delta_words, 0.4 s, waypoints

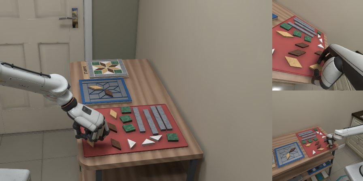R -133 867 1047, 0 100 0, 100 0 -7, 12, tips 25 42 155, 25 89 157, 9 62 91, -14 58 81, -31 59 74. Base. Camera 891, 3 50 86, 100 -6 0

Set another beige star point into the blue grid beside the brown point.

R right 7 up 25 away 48 ccw 7 close 12t501507497i501494498m500502498r500502499l500501499 B500500500
